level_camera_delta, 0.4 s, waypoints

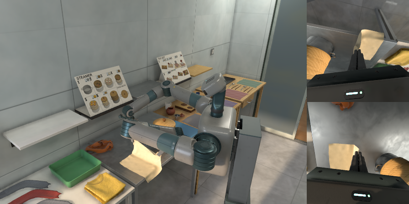R -140 997 1543, 10 99 11, 63 -15 76, 2. L 55 999 1377, -41 84 35, -40 18 -90, 2. Base. Camera 1126, 1 40 92, 100 -1 0

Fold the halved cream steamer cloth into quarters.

R478510471511500492499 L479512472514473489498 B500500500
